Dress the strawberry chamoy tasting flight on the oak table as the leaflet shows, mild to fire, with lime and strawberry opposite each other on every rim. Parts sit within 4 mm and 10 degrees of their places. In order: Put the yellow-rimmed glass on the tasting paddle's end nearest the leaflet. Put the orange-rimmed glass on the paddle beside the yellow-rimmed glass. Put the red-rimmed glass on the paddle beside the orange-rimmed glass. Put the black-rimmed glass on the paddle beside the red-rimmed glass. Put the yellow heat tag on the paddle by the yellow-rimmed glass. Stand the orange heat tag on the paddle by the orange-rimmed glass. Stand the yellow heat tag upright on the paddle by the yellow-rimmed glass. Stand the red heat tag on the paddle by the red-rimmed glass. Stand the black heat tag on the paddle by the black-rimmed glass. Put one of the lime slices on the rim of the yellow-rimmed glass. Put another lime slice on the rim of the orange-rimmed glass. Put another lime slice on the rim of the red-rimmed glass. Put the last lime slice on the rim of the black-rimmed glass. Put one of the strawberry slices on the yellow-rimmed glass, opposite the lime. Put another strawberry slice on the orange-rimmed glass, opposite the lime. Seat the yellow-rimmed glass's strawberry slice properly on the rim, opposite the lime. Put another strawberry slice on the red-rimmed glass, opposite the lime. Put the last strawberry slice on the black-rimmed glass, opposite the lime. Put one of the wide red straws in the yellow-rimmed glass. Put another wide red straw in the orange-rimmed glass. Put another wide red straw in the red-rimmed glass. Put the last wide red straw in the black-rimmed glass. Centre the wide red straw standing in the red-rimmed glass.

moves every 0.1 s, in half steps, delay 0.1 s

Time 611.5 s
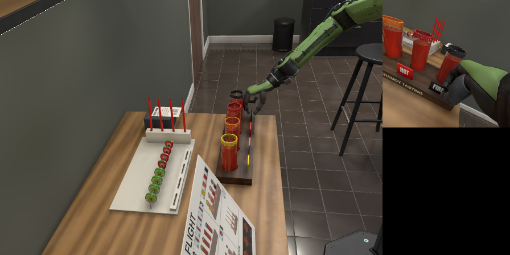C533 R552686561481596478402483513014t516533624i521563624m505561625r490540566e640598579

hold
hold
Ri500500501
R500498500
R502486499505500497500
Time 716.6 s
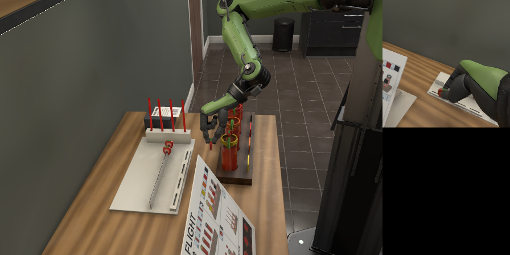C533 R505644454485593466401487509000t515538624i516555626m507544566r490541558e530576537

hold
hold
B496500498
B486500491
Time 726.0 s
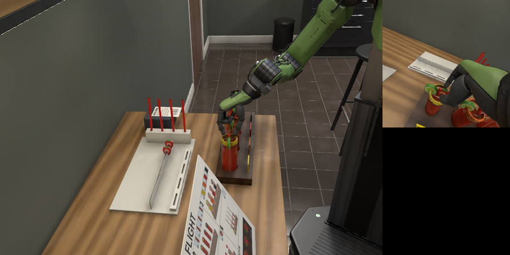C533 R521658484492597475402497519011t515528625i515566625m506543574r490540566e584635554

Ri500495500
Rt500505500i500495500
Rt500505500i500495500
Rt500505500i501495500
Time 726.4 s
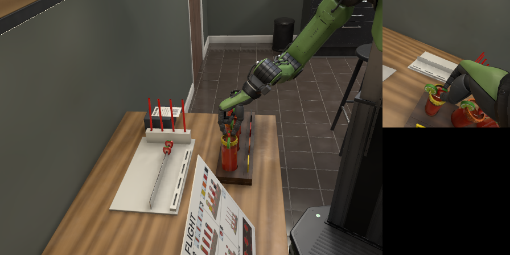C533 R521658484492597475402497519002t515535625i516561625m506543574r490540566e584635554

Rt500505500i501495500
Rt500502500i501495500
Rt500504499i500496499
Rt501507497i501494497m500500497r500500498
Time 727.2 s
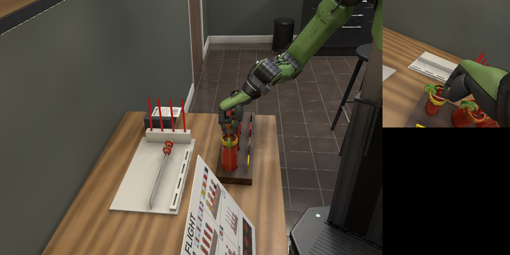C533 R521658484492597475402497519000t515540624i516556625m506543571r490540563e584635554

Rm500500497
Rm500500497r500501498
R500494500
R500488500
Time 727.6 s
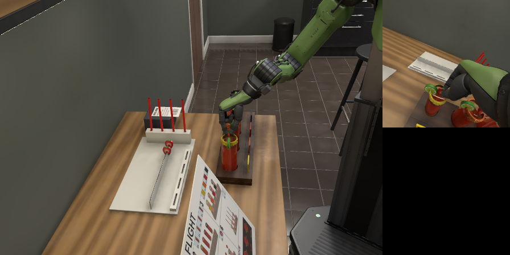C533 R521658484492597475402497519000t515540625i516556626m506544568r490540560e584635554

R500482500500500502500m500501498r500501498
R500478500
R502478500500502502500
R502480498
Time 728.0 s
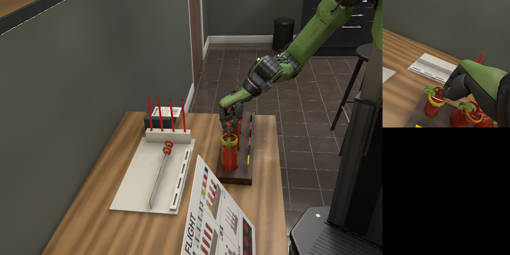C533 R521655484491597476402495519000t515540625i516556626m506545566r490542558e582634554

R500488498
R500494498
hold
hold
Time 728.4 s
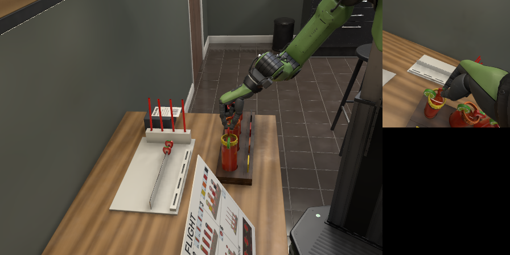C533 R521652484490597476402495520000t515540625i516556626m506545565r490542558e581634553

R502502506504500498500
R505504512508502497500
R505506516508502495500
R505506518508502495500
R505506514508502497500
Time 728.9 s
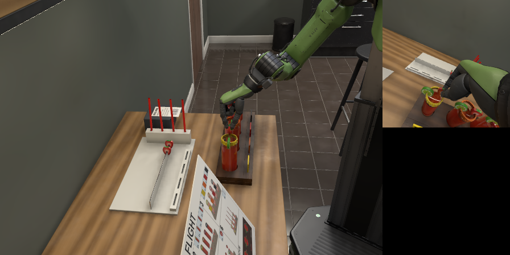C533 R522653486491598480402496521000t515540625i516556626m506545565r490542558e581634553

R503506508
hold
hold
hold
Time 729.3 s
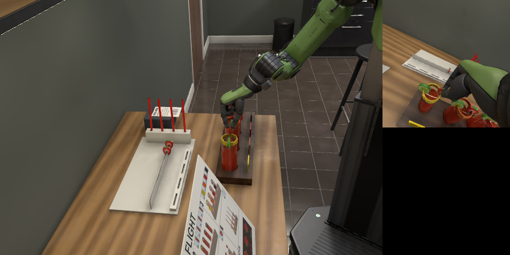C533 R522654488493598483402497521000t515540625i516556626m506545565r490542558e581634554

R500506500500500500500
R500510500500500498500
R500516500
R500516500
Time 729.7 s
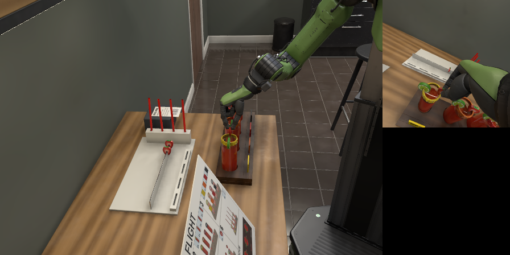C533 R522656488493598483402497522000t515540625i516556626m506545565r490542558e582634554

R500516500
R500514500500498500500
R500510500
R502504500500500500500
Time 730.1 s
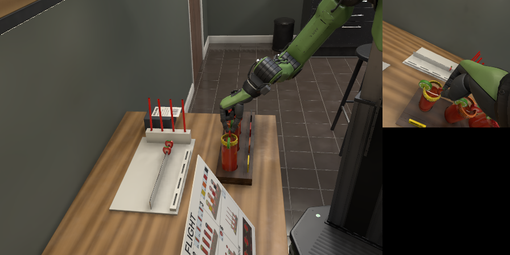C533 R522659488494598482402498520000t515540625i516556626m506545565r490542558e583634555

hold
hold
R500500500
hold
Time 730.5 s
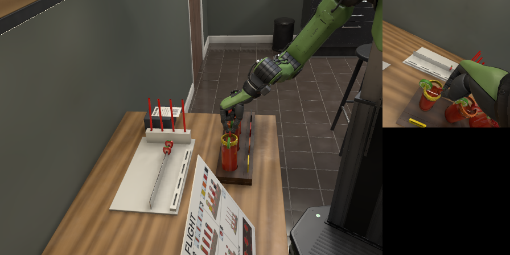C533 R522659488494598482402498521000t515540625i516556626m506545565r490542558e583635555

hold
R500500498
R498502498
R500502498500500500500
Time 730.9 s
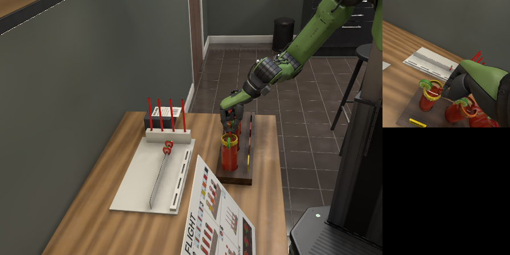C533 R522659488494598482402498521000t515540625i516556626m506545565r490542558e583635555

hold
hold
Rt501506498i501493498
Rt500503499i500497499
Rt500499500i500501500
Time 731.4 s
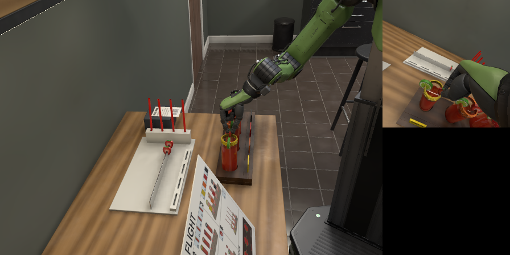C533 R522659488495598482402498521000t515540625i516556626m506545565r490542558e583635554

Rt500498500i500502500
Rt500497500i500503500
Rt500496500i499504500
Rt500491500i499508500m500499503r500499503
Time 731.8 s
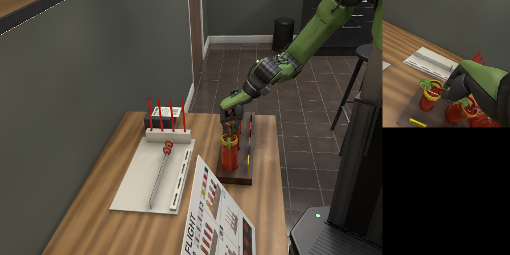C533 R522659488495598482402498521000t515537625i516558626m506545565r490542558e583635554

Ri499505500m500498504r500499505
Rt500495500m500500503r500499506
Rm500500502r500499505
Rm500500502
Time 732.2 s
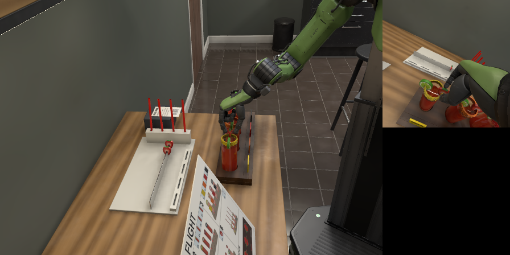C533 R522659488495598482402498521009t515530625i515564626m506543569r490541562e583635554

Rm500500502r500500502
Rm500500502
Rm500500502
Rm500500502
Rm500500502
Rm500500502
R500498500
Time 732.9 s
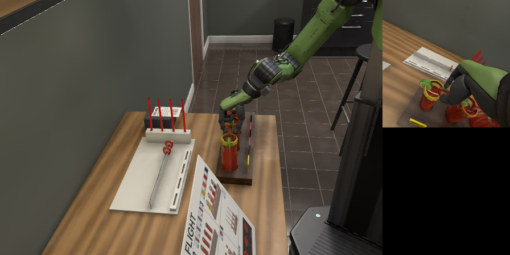C533 R522659488495598482402498521009t515529625i515564626m507543573r490540566e583635554

R500482498502500500500
R500460498506500500500
R491450509506508502500
R480456524502520504500
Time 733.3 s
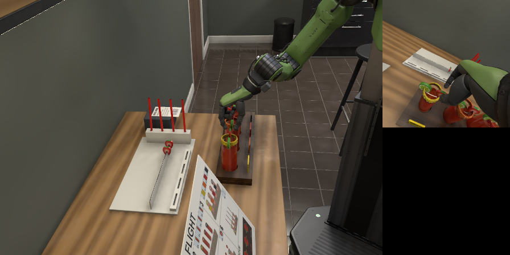C533 R522654488494599485402498521009t515529625i515564626m507543574r490540566e582634553

R471464538497530508500
R465468547495534510500
R462474551493536511500
R460480551493538513500
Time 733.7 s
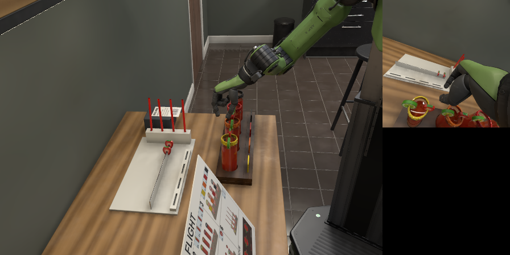C533 R514646497484597484411492544009t515529625i515564626m507543574r490540566e574628557

R460486553493538513500
R458490553493536513500
R458494555493536513500
R458498557493538513500
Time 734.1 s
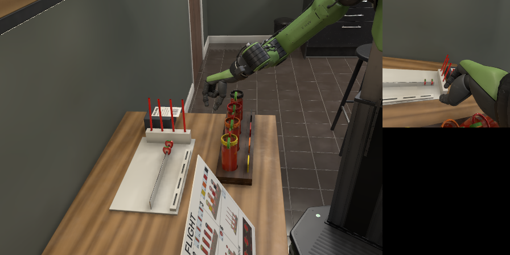C533 R505644508471595485426488566009t515529625i515564626m507543574r490540566e570622563

R460500559493538513500
R460500559495538512500
R464500559495536514500
R466498559493536515500
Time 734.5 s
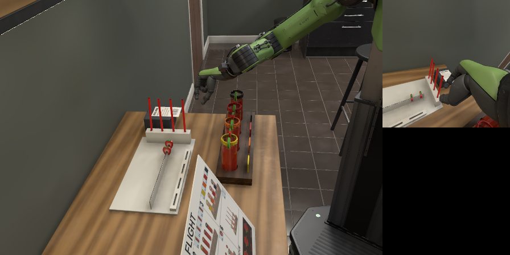C533 R497644520460591489448487584009t515529625i515564626m507543574r490540566e567617566

R468498558493536515500
R470496556493536515500
R474494556493536517500
R476494556493536517500
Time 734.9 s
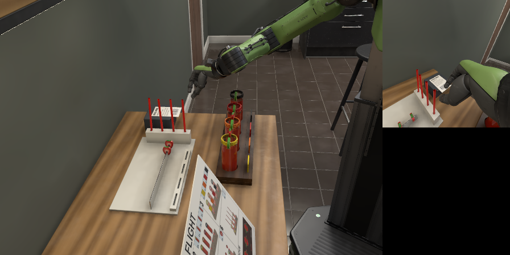C533 R491644530449586496469487594009t515529625i515564626m507543574r490540566e565614568

R478494558495536516500
R480494558495536516500
R482494555495534518500
R484496553495532518500
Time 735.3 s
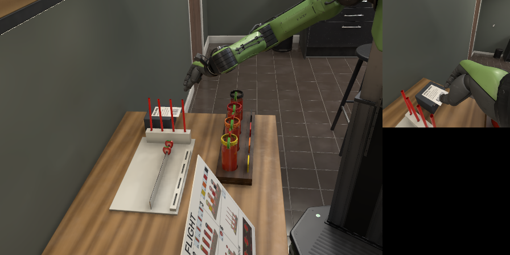C533 R486643542440580506496489599009t515529625i515564626m507543574r490540566e563611569

R487496547497528514500
R491496537497522512500
R496496522499514508500
hold
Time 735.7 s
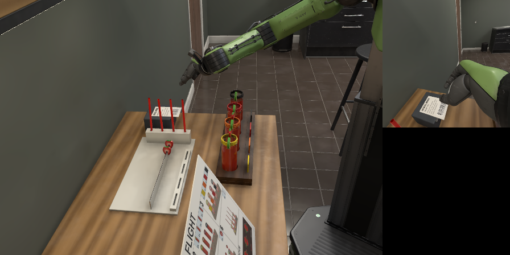C533 R483642551434573516515492599009t515529625i515564626m507543574r490540566e562609570

hold
hold
B503500502
B513500510
